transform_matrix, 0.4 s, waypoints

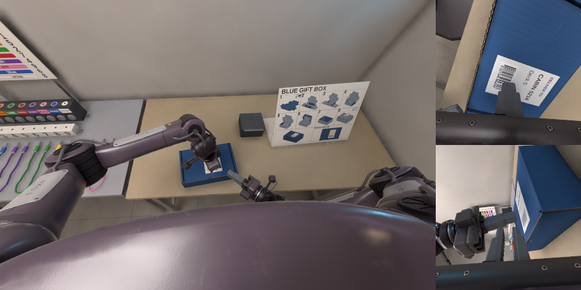R 346 -92 120, 72 69 -11, -7 -7 -99, 12. L 411 -24 104, 11 -13 -98, 94 33 6, 0. Base. Camera 122 -10 773, 49 -6 -87, -13 -99 0
right matrix: 0.692 -0.074 0.718 0.346 -0.722 -0.075 0.688 -0.092 0.003 -0.994 -0.105 0.120; gripper: 0.012
left matrix: -0.320 0.941 0.114 0.411 0.934 0.333 -0.131 -0.024 -0.161 0.065 -0.985 0.104; gripper: 0.000
base: 0.000 0.000 0.000

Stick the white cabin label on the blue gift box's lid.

right matrix: 0.693 -0.071 0.717 0.351 -0.721 -0.074 0.689 -0.174 0.004 -0.995 -0.102 0.160; gripper: 0.050
left matrix: -0.317 0.939 0.130 0.389 0.932 0.334 -0.140 0.056 -0.175 0.077 -0.982 0.149; gripper: 0.050
